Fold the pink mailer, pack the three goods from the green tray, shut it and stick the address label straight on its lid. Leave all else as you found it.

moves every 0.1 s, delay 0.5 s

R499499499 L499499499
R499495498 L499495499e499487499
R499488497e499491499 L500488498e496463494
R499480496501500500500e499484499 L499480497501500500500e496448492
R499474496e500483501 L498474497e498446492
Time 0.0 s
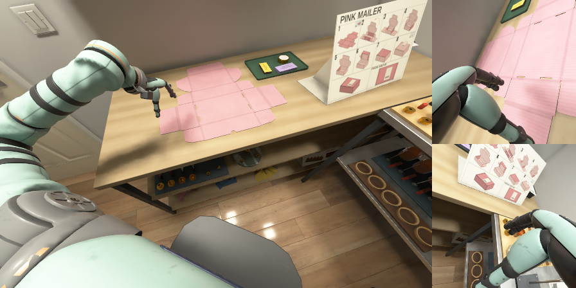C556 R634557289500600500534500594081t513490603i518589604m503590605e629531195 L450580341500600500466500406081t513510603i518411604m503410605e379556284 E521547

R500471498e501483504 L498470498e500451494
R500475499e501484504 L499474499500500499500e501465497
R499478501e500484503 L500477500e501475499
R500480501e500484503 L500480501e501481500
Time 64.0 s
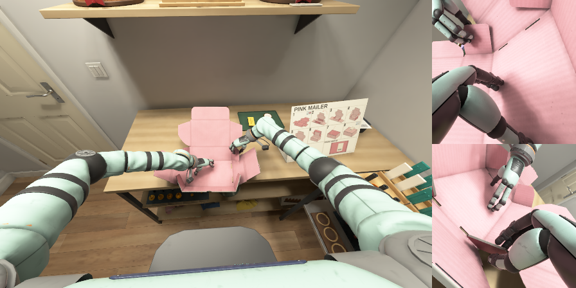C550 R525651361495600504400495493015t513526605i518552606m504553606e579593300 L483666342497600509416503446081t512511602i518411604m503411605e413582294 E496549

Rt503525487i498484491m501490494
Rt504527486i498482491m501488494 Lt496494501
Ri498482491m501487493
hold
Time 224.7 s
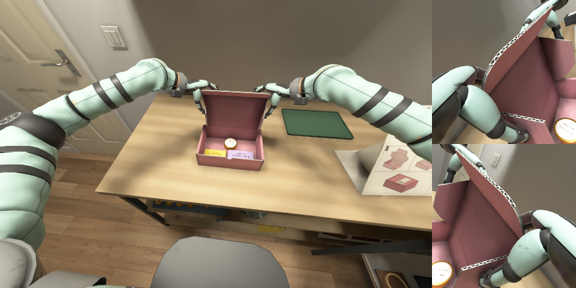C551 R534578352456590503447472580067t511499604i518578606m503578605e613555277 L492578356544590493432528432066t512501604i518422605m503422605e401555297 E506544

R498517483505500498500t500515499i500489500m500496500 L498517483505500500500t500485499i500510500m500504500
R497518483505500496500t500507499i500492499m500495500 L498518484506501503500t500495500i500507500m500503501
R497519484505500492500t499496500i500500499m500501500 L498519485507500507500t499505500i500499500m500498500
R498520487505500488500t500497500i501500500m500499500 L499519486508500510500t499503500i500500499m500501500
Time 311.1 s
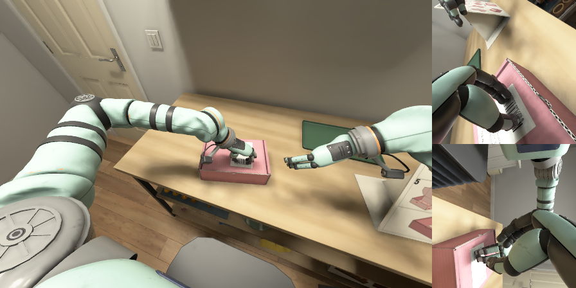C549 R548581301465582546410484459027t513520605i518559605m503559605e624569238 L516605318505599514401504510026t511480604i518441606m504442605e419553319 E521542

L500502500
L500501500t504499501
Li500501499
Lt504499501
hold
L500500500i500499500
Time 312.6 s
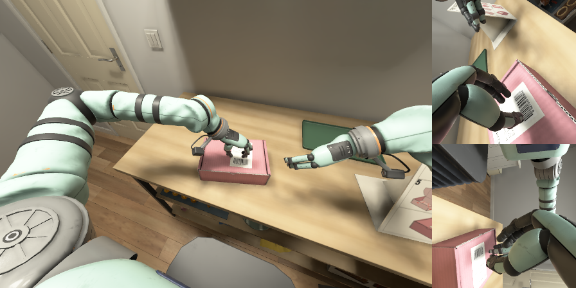C549 R547581301464582545410483459027t513520605i518559605m503559605e624568238 L509596319507599512400506507028t515480605i518440605m504440605e413547316 E521542

L450482514496495497500t500502500i500498500m500498500
L449482514496495497500t500503500i500497500m500497500
L452483513497496497500
L470489507498497498500i500499500m500499500
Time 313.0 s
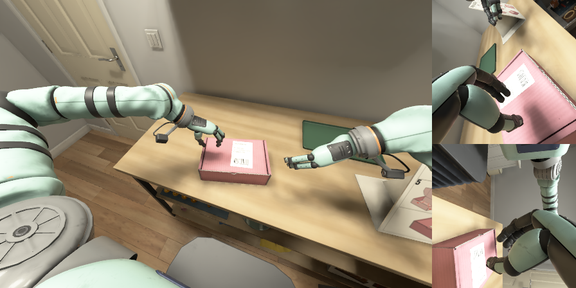C549 R548580301465582545410484459027t513520605i518559605m503559605e625568238 L488588325511599508401512499033t513483605i518438605m504438605e393539301 E521542

L490496502
hold
hold
R502497498t500497500i500502500m500502500 L499497498t500502500i500498500m500498500
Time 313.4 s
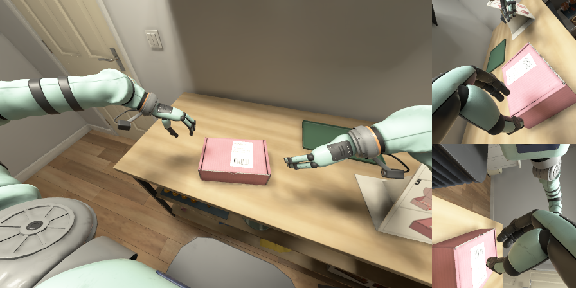C549 R548581301464582545410484459027t513520605i518559605m503559605e625569238 L465581330516599503402517490039t513486605i518435605m504435605e382529284 E521542

R503496497i500503500m500503500 L497496497
R503496497t500495500i500505500m500505500 L497496497t500504500i500496500m500496500
R503495497t500498500i500502500m500502500 L498496497t500502500i500498500m500498500
R503495497t500495500i500505500m500505500 L498495497t500504500i500496500m500496500
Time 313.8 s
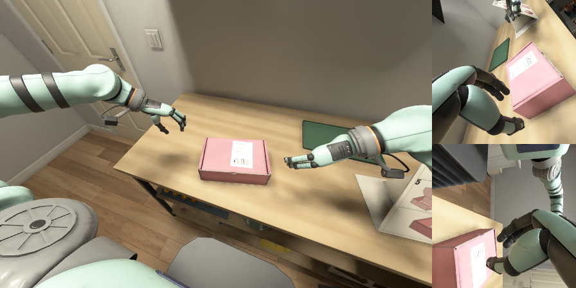C549 R548581301465582545410484459027t513520605i518559605m503559605e624569238 L460579332518598502402518488040t513487605i518434605m504434605e381526279 E521542

R504496497t500497500i500502500m500502500 L498495498t500502500i500498500m500498500
R504496498t500494500i500506500m500506500 L498496498t500505500i500496500m500496500
R503495498t500498500i500502500m500501500 L497496497t500503500
R503495497t500493500i500506500m500506500 L497496497t500505500i500496500m500496500
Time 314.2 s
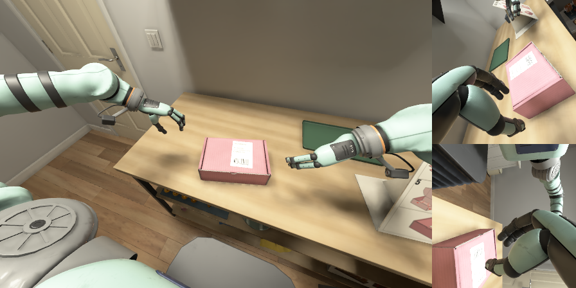C549 R549579301465582545410484459034t513517605i518563605m503563605e625568237 L460579331517598502402518488045t512489605i518432605m503431605e380526278 E521542

R503495497t500498500i500502500m500502500 L498496497t500503500
R503496497t500493500i500507500m500507500 L498496497t500504500i500496500m500496500
R504496497t500498500i500502500m500502500 L497496497
R504495497t500493500i500506500m500507500 L497496498t500504500i500496500m500496500
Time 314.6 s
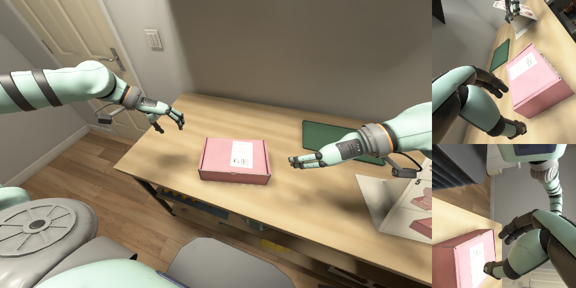C549 R550578300465582545410484459043t513512605i518567605m503567605e626567236 L459577331517598502402518488052t512493605i518428605m503428605e380524276 E521542

R503495498t500497500i500502500m500502500 L498495498i500497500m500497500
R503496498t500493500i500507500m500507500 L498495497t500504500i500496500m500496500
R503496497t500497500i500503500m500502500 L498496497t500504500i500497500m500497500
R503495497t500493500i500507500m500507500 L497496497t500504500i500496500m500496500
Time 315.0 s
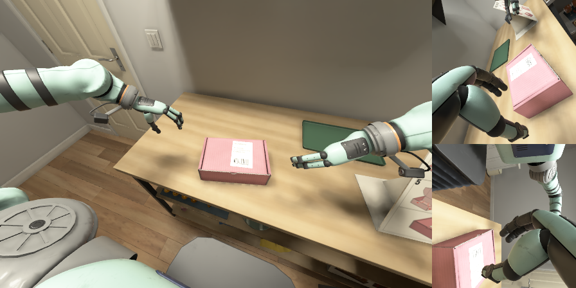C549 R552577299465582545410484459053t512507605i518572605m503572605e626566235 L457576330517598502402518488061t512497605i518424606m503424605e380523275 E521542

R503495497t500497500i500503500m500503500 L497496497t500503500i500497500m500496500
R503496498t500494500i500506500m500507500 L498496497t501503500i500497500m500496500
R503496498 L498496498
hold
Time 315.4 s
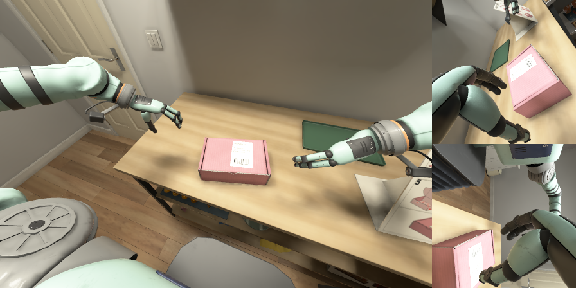C549 R553575299465582545410484459064t512501605i518578606m503578605e627565234 L456575329517598502402518488069t512502605i518419606m503420605e380522273 E521542

R501498498 Lt500501500
L500498498
hold
hold
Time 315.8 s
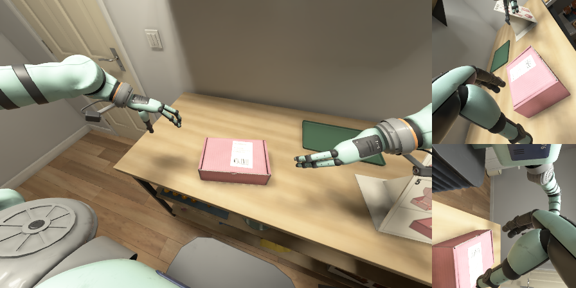C549 R554574298465582545410484459077t512495605i518585606m503584605e627564234 L455573328517598502402518488078t513506605i518415605m503415605e380521272 E521542

hold
hold
hold
hold
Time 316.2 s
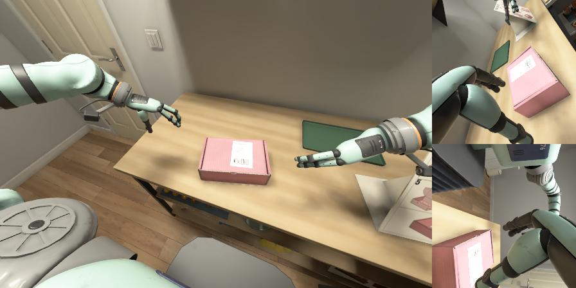C549 R555573298465582545410484459080t512493604i518586605m503586605e628564233 L455573328517598502402518488080t513507604i518415606m503415605e380521271 E521542

hold
hold
hold
hold
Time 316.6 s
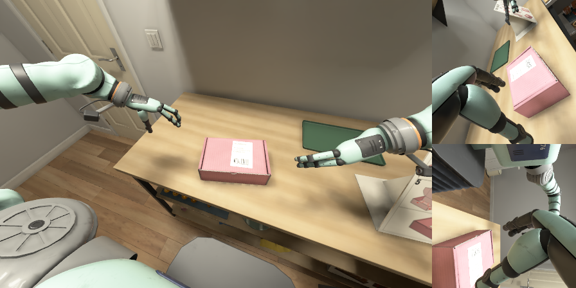C549 R555573298465582545410484459080t512493604i518586605m503586605e628564233 L455573328517598502402518488080t513507604i518415606m503415605e380521271 E521542

done
